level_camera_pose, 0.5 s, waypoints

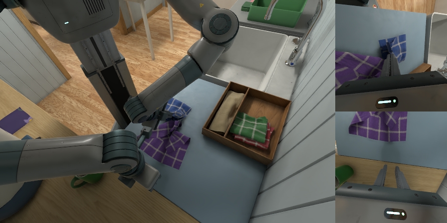R -130 569 137, 0 100 1, 83 0 -55, 30. L -59 631 442, 32 82 48, 45 -57 68, 2. Base. Camera 669, -9 81 59, 99 11 0
R468642284500600501583500445030 L485658361532582548545443568002 B500500500

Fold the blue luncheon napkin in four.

R468642284500600500583500445030 L485661361532582547545443568001
